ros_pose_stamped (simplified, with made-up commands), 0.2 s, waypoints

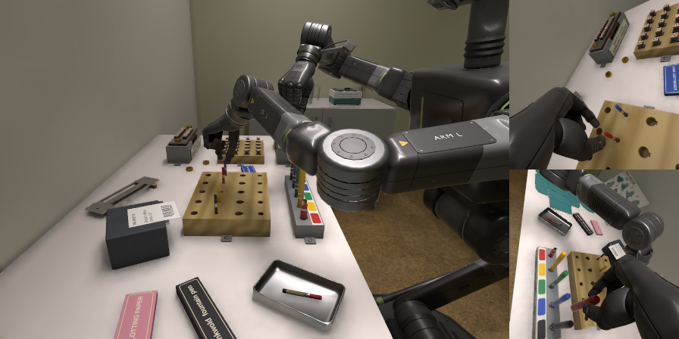R 411 -132 240, 0 0 -100, 57 82 0, 2, tips 15 35 124, 16 59 126, 7 45 63, -10 43 56, -22 42 51. L 612 -102 127, 7 -6 -100, -74 67 -9, 5, tips 15 -32 125, 15 -62 126, 7 -43 74, -10 -40 66, -21 -39 60. Base. Camera 522 641 402, 1 -92 -39, -100 -1 1
right_pose: {position: {x: 0.4107, y: -0.1322, z: 0.2402}, orientation: {x: 0.297, y: 0.955, z: 0.001, w: 0.001}}
right_gripper: {position: 0.0020}
right_thumb: {thumb_x: 0.0155, thumb_y: 0.0349, thumb_z: 0.1242}
right_index: {index_x: 0.0157, index_y: 0.0586, index_z: 0.1255}
right_middle: {middle_x: 0.0068, middle_y: 0.0452, middle_z: 0.0629}
right_ring: {ring_x: -0.0103, ring_y: 0.0426, ring_z: 0.0561}
right_little: {little_x: -0.0219, little_y: 0.0421, little_z: 0.0511}
left_pose: {position: {x: 0.6118, y: -0.1020, z: 0.1273}, orientation: {x: -0.407, y: 0.912, z: -0.041, w: 0.020}}
left_gripper: {position: 0.0049}
left_thumb: {thumb_x: 0.0148, thumb_y: -0.0324, thumb_z: 0.1247}
left_index: {index_x: 0.0153, index_y: -0.0615, index_z: 0.1257}
left_middle: {middle_x: 0.0067, middle_y: -0.0431, middle_z: 0.0742}
left_ring: {ring_x: -0.0096, ring_y: -0.0405, ring_z: 0.0662}
left_little: {little_x: -0.0212, little_y: -0.0392, little_z: 0.0595}
base: {forward: 0.0000, left: 0.0000, turn_left: 0.000}

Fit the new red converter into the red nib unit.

right_pose: {position: {x: 0.4107, y: -0.1314, z: 0.2402}, orientation: {x: 0.299, y: 0.954, z: 0.002, w: 0.002}}
right_gripper: {position: 0.0000}
right_thumb: {thumb_x: 0.0160, thumb_y: 0.0452, thumb_z: 0.1212}
right_index: {index_x: 0.0168, index_y: 0.0493, index_z: 0.1222}
right_middle: {middle_x: 0.0067, middle_y: 0.0453, middle_z: 0.0631}
right_ring: {ring_x: -0.0105, ring_y: 0.0429, ring_z: 0.0558}
right_little: {little_x: -0.0212, little_y: 0.0412, little_z: 0.0508}
left_pose: {position: {x: 0.6143, y: -0.1046, z: 0.1150}, orientation: {x: -0.409, y: 0.911, z: -0.043, w: 0.021}}
left_gripper: {position: 0.0054}
left_thumb: {thumb_x: 0.0148, thumb_y: -0.0322, thumb_z: 0.1247}
left_index: {index_x: 0.0157, index_y: -0.0608, index_z: 0.1257}
left_middle: {middle_x: 0.0067, middle_y: -0.0431, middle_z: 0.0743}
left_little: {little_x: -0.0211, little_y: -0.0395, little_z: 0.0593}
base: {forward: 0.0002, left: -0.0006, turn_left: 0.000}
